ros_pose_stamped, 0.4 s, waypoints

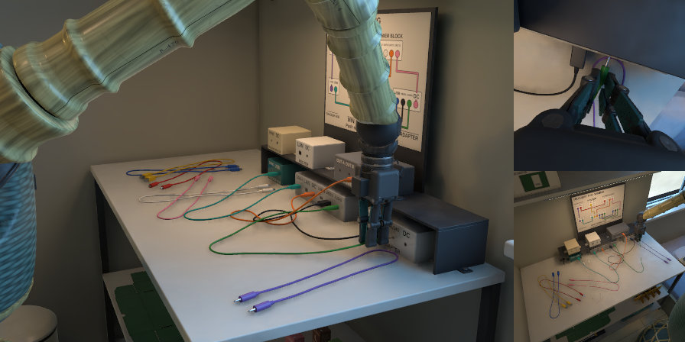R 783 -318 45, 1 0 -100, -21 -98 0, 10. Camera -18 -1038 464, 56 79 -26, 82 -58 -1
pose: {position: {x: 0.7833, y: -0.3185, z: 0.0448}, orientation: {x: 0.995, y: -0.104, z: 0.004, w: 0.002}}
gripper: {position: 0.0105}

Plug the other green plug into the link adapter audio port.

pose: {position: {x: 0.7970, y: -0.3211, z: 0.0453}, orientation: {x: 0.995, y: -0.104, z: 0.005, w: 0.002}}
gripper: {position: 0.0000}
